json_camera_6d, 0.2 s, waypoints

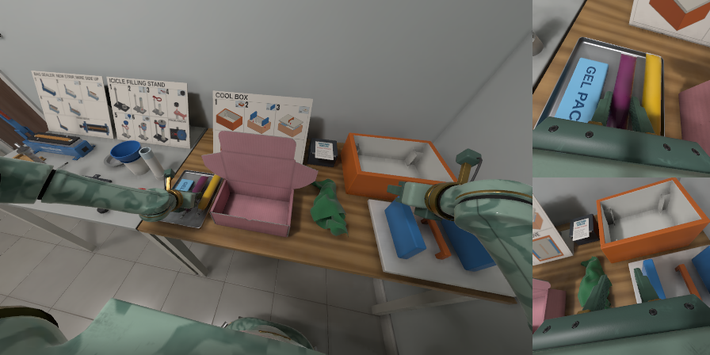R 356 35 462, 13 -6 99, 98 15 -13, 45. L -282 66 694, 12 -4 99, 98 14 -12, 32. Base. Head 11 49. Camera 588, 0 -66 -75
{"right": {"position": [0.356, 0.035, 0.462], "rotation": [0.142, -0.987, -0.075, 0.981, 0.151, -0.125], "gripper": 0.045}, "left": {"position": [-0.282, 0.066, 0.694], "rotation": [0.135, -0.989, -0.058, 0.983, 0.141, -0.116], "gripper": 0.032}, "base": [0.000, 0.000, 0.000], "head": [0.199, 0.849]}

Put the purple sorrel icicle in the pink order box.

{"right": {"position": [0.356, 0.035, 0.463], "rotation": [0.142, -0.987, -0.075, 0.981, 0.151, -0.125], "gripper": 0.045}, "left": {"position": [-0.282, 0.056, 0.674], "rotation": [0.129, -0.989, -0.075, 0.983, 0.137, -0.120], "gripper": 0.000}, "base": [0.000, 0.000, 0.000], "head": [0.200, 0.849]}
